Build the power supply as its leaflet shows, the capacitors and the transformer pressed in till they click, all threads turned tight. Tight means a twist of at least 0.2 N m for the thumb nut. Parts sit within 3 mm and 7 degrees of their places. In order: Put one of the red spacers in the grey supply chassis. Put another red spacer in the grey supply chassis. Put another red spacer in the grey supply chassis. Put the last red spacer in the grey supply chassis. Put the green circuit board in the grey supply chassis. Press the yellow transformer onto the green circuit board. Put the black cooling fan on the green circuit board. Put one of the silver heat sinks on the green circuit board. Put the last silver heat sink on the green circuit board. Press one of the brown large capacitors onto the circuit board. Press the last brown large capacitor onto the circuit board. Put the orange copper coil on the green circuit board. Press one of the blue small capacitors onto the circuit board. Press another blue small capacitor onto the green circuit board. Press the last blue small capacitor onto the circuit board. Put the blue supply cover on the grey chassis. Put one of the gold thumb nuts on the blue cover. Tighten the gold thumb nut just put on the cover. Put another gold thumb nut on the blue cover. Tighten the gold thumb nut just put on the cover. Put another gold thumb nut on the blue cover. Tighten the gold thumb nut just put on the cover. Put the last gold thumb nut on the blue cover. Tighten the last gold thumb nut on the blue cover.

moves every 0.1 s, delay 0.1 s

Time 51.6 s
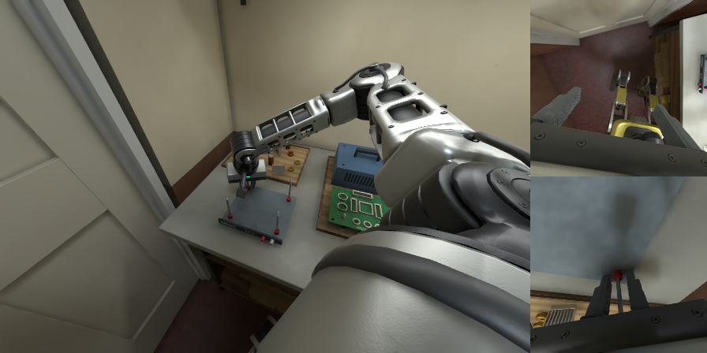C541 R484608357495594533401500484024e552526339 L422523239500600500574500567110e400485173 E458542

R500497500
R500493500
R500483500
R500472500
R500459500
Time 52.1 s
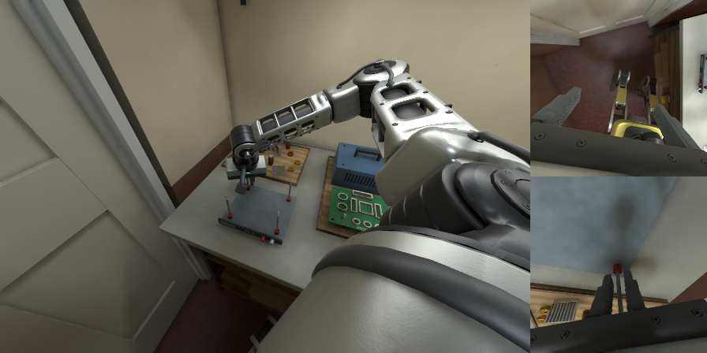C541 R484605356495594533401500484017e553525339 L422523239500600500574500567110e400485173 E458542

R500451500
R500452500
R500460500
R500472500
R500482500
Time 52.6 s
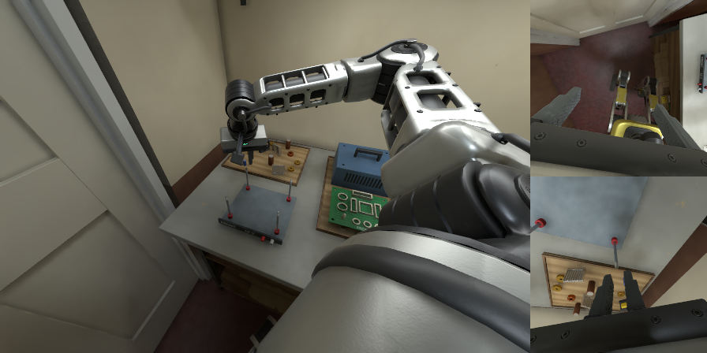C541 R484580357494594534401500484017e558518337 L422523239500600500574500567110e400485173 E458542

R500491500
hold
hold
hold
B496500498
B486500492
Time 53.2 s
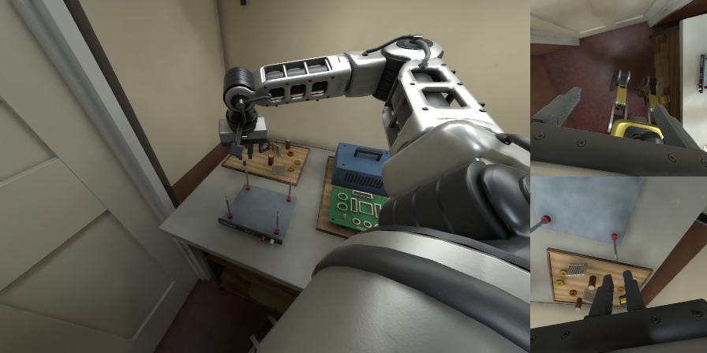C541 R484577356495594533401500484017e559517337 L422523239500600500574500567110e400485173 E458542

B472500483
B457501475
R502499499 L502499499 B447502470
B441502467
B440502466
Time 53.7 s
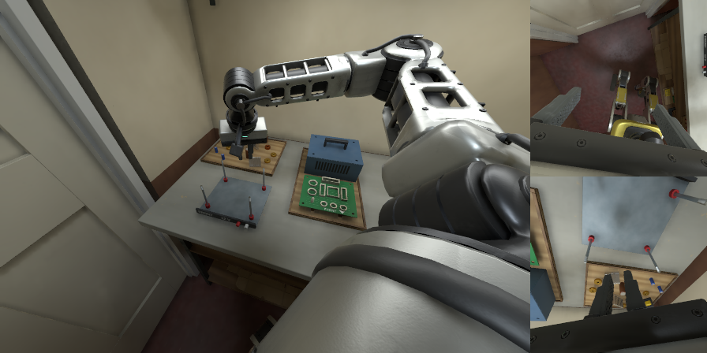C541 R484577356495594533401500484017e555517340 L422523239500600500574500567110e399485174 E458542

B443501467
B451501471
B463501478
B477501486
R498501501
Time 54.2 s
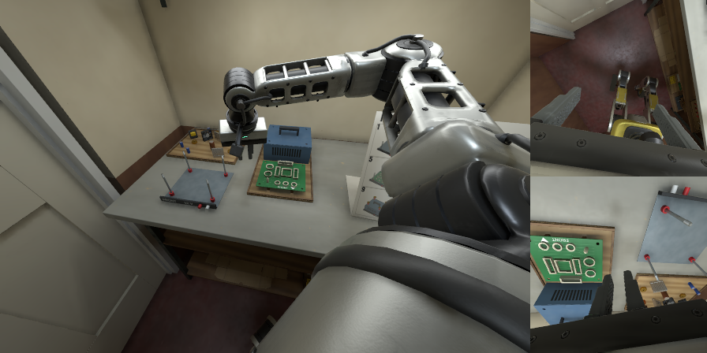C541 R484577357494594534401500484017e557517338 L422523239500600500574500568110e399485173 E458542

hold
hold
R500500500
hold
hold
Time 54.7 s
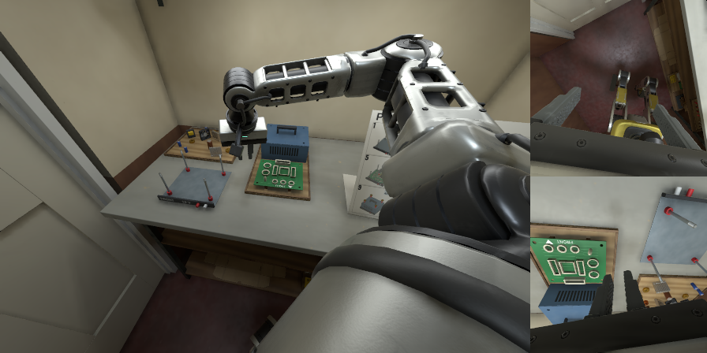C541 R484577357495594534401500484017e558517337 L422523239500600500574500567110e400485173 E458542

R500500500500501500534
R503500501499504500500
R507500503498510500500
R513502506496520500500
R518503509495529500500
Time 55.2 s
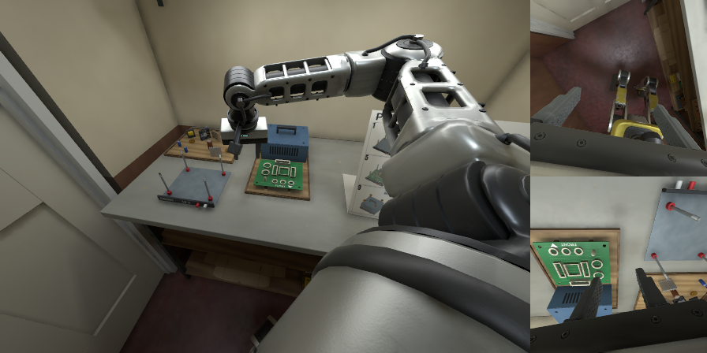C541 R486577357498595532400500495051e559517337 L422523239500600500574500567110e400485173 E458542

R522505510494535501500
R524507510493539502500
R525510511493541503500
R524512511494542504500e511504497
R523514511494542505500
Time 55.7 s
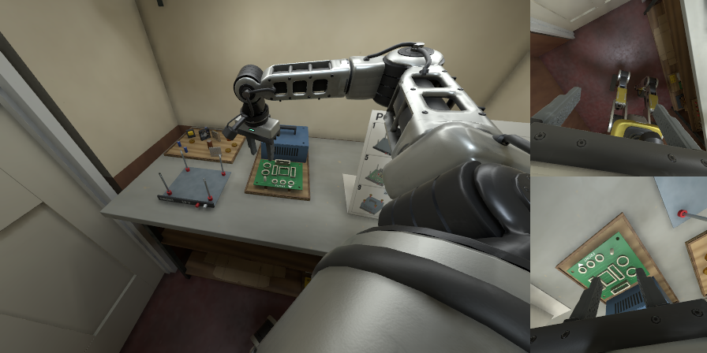C541 R498581363512598516420500560051e561520337 L422523239500600500574500567110e400485173 E458542

R523515511495541506500
R523519512496541507500
R522520512498541507500
R519518511499538506500
R516515510500533506500
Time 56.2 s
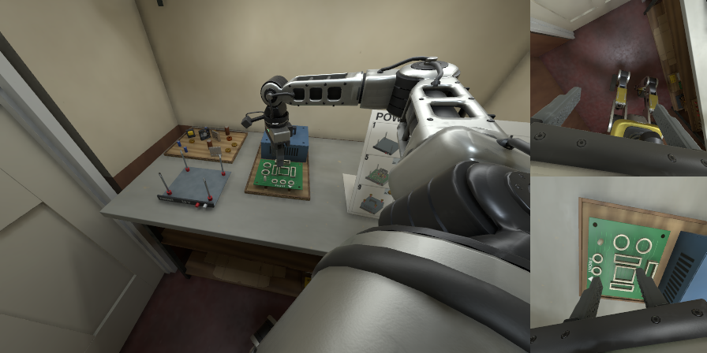C541 R510590369506600501484500599051e568524334 L422523239500600500574500567110e400485173 E458542

R512511508500523505500
R508507505500514503500
R503503503500507501500
hold
hold
